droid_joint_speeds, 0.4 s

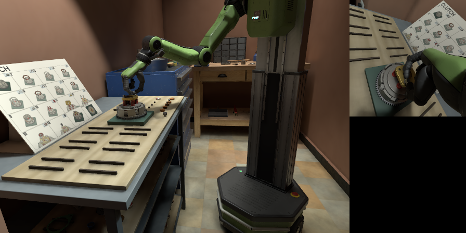R joints 40 6 69 -73 8, 691 -225 934, 0 0 -100, 98 -19 0, 0, tips 11 35 107, 26 52 107, 7 45 68, -10 41 60. Torso joints 761. Base. Camera 1144 554 1121, -62 -72 -31, -75 66 -5

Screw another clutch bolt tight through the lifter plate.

[0.00, 0.00, 0.00, 0.00, 0.00, 1.00, 0.008, -0.003, 0.002, 0.000, 0.000, 0.000, 0.000, 0.000, 0.004, 0.000, 0.000, 0.000, 0.000, 0.000, 0.000, 0.000]
